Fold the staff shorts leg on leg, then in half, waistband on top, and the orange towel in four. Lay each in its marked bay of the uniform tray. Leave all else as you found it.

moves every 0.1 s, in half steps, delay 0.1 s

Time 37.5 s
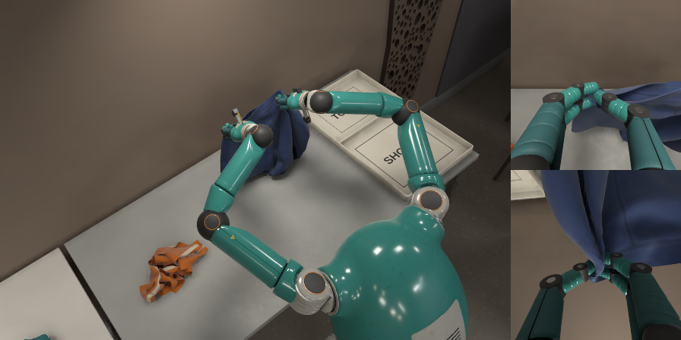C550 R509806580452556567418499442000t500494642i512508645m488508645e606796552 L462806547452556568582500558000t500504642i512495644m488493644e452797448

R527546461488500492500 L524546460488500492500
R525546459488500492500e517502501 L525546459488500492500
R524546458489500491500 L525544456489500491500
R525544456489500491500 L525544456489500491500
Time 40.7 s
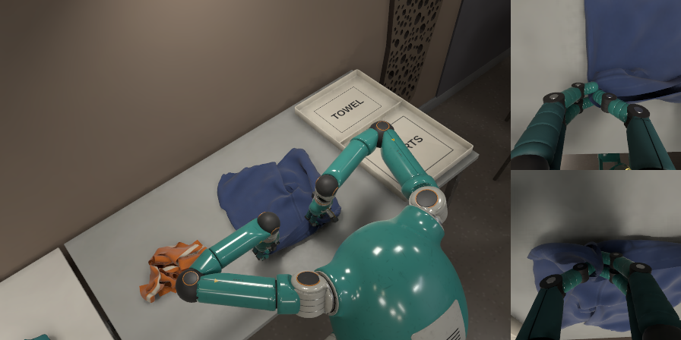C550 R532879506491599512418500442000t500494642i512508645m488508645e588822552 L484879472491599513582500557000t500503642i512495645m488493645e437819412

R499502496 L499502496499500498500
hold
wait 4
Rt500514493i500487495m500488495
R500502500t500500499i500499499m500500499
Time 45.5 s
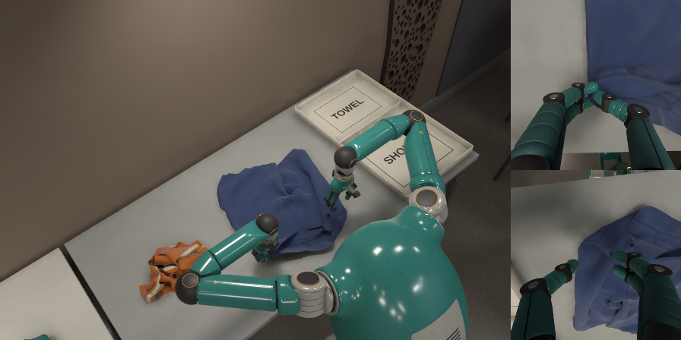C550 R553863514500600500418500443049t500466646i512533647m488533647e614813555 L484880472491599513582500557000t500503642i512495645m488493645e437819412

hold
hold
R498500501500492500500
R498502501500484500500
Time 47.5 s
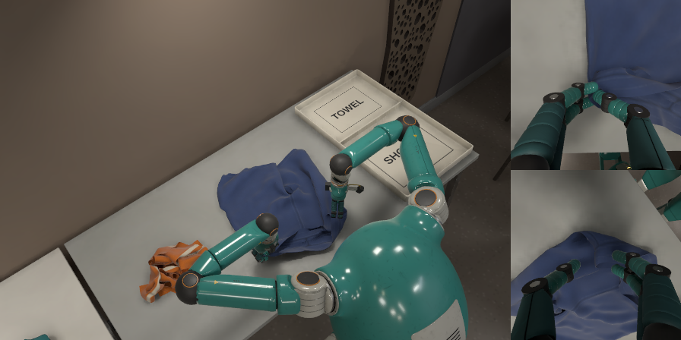C550 R550872513500600500492500400045t500468646i512531647m488531647e610821556 L484880472491599513582500557000t500503642i512495645m488493645e437819412

R497520497500470500500
R497522497500470500500
R496524498500470500500
R497526500500472500500
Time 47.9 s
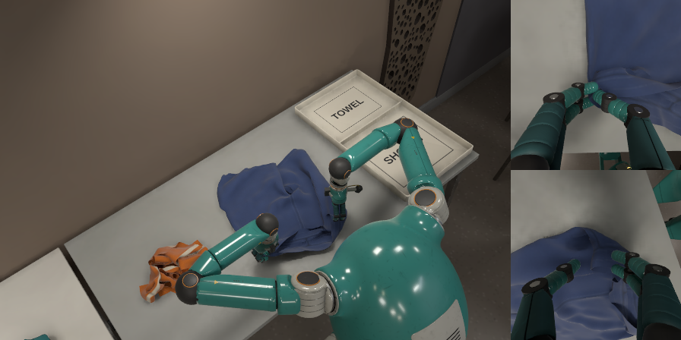C550 R549877512500600500518500402045t500468646i512530647m488531647e609824556 L484880472491599513582500557000t500503642i512495645m488493645e437819412

R498528501500482500500
R500528500
R500524497
R499516498
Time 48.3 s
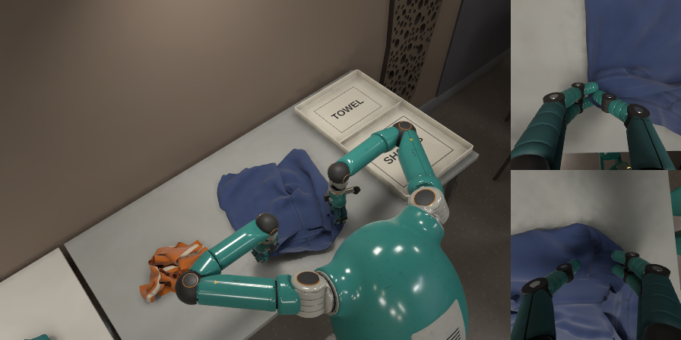C550 R549882512501600500526500403045t500468646i512530647m488531647e609828556 L484880472491599513582500557000t500503642i512495645m488493645e437819412

R500508500
hold
hold
hold
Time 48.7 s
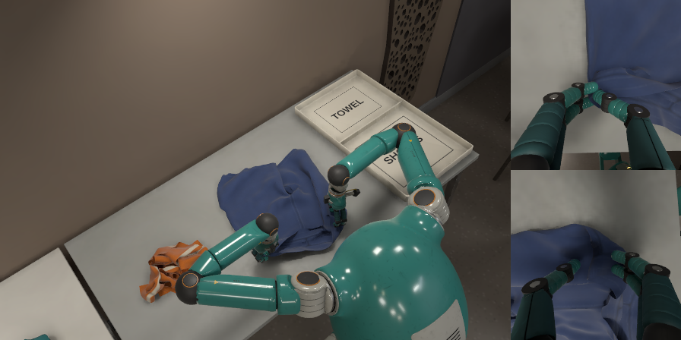C550 R549884512501600500526500403044t500469646i512530647m488530647e609828556 L484880472491599513582500557000t500503642i512495645m488493645e437819412

hold
Rt500501500i500499500m500499500
hold
R500502500t500502500m500498500
R499502498i500499500
Ri500498500
hold
Rt500502500i500499500m500498500
Ri500499500
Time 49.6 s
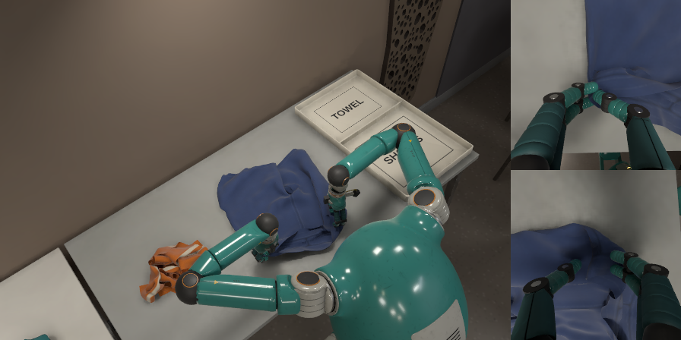C550 R549884512501600500526500403039t500472646i512528647m488527647e609829556 L484880472491599513582500557000t500503642i512495645m488493645e437819412

R499502498
Ri500498500m500498500
hold
Rt500505500i500496500m500495500
R502500499t500504499i500498500m500497499
Rt500511497i500492498m500492498
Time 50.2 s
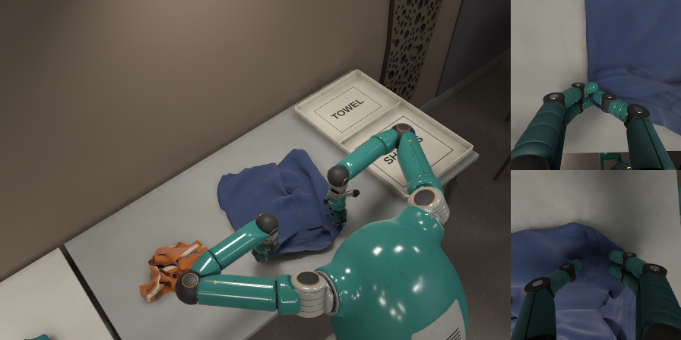C550 R549884512501600500526500403034t500474646i512525647m488525647e609829556 L484880472491599513582500557000t500503642i512495645m488493645e437819412

Rt500503499i500498499m500497499
R499502498t500508498i500494499m500494499
Rt500500501i500499501m500499501
Rt500502501i500498501m500497501
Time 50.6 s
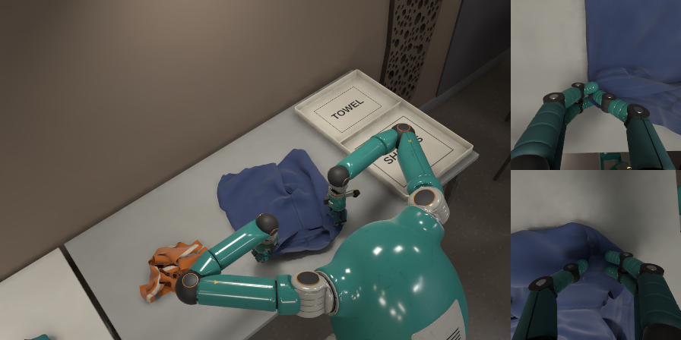C550 R549884512501600500526500403021t500481644i512520646m488519646e608829556 L484880472491599513582500557000t500503642i512495645m488493645e437819412

Rt500502502i500497501m500497501
Rt500503501i500496500m500496500
Rt500504500i500495500m500495500
Rt500505500i500495500m500495500
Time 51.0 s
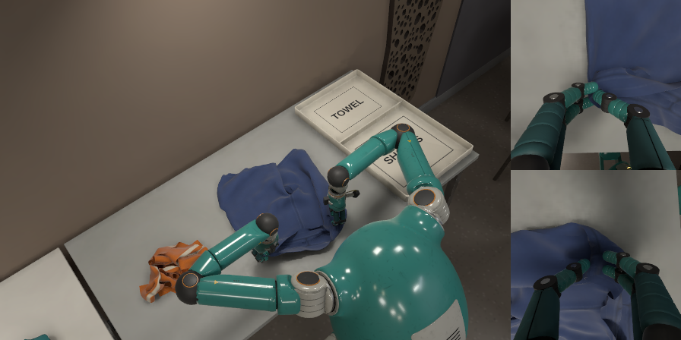C550 R549884512501600500526500403015t500484646i512517646m488516647e608829556 L484880472491599513582500557000t500503642i512495645m488493645e437819412

Rt500505500i500496500m500495500
Rt500505500i500495500m500495500
Rt500505500i500495500m500495500
Rt500506500i500495500m500494500
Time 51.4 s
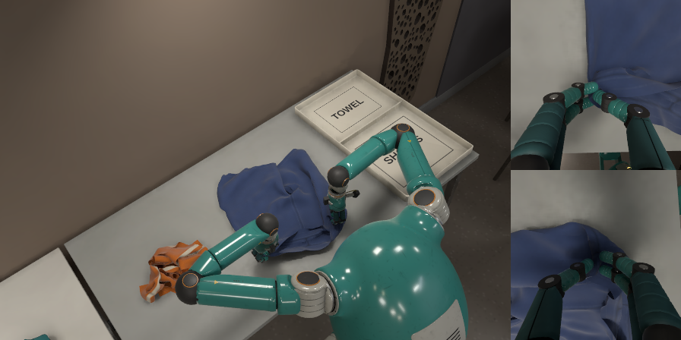C550 R549884512501600500526500403006t500489646i512512647m488511647e608829556 L484880472491599513582500557000t500503642i512495645m488493645e437819412

Rt500506500i500495500m500494500
Rt500506500i500495500m500494500
Rt500506499i500495500m500493499
Rt500506499i500495500m500492499
